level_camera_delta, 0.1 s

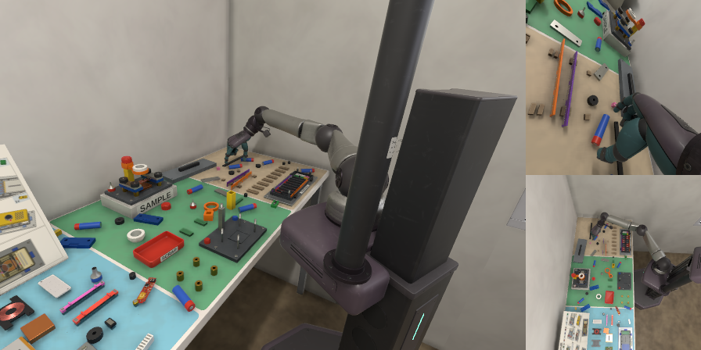R -98 443 1153, -10 98 18, -87 0 -50, 52, tips 15 1 125, 15 92 126, 6 44 74, -10 40 66, -22 39 60. Base. Camera 487, 3 41 91, 100 -6 0

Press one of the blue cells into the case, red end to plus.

R500519501501500500501t500500500i500500500m500500500r500500500l500499500 B500500500
